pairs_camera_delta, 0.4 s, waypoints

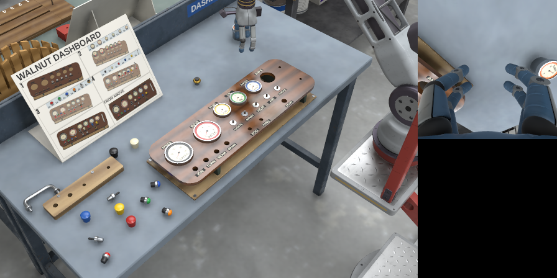R 127 -349 1772, 1 68 74, -13 -73 67, 65, tips 18 -40 147, 18 40 147, -18 40 147, -18 -40 147. Base. Camera 1184, 0 -67 -74

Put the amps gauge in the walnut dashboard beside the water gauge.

position x=-13 y=-100 z=+117 rotation rx=+0.7 ry=+0.7 rz=+0.9 grip=+1 thumb thumb_x=+0 thumb_y=+0 thumb_z=+0 index index_x=+0 index_y=+0 index_z=+0 middle middle_x=+0 middle_y=+0 middle_z=+0 ring ring_x=+0 ring_y=+0 ring_z=+0 | base forward=+0 left=+0 turn_left=+0.0
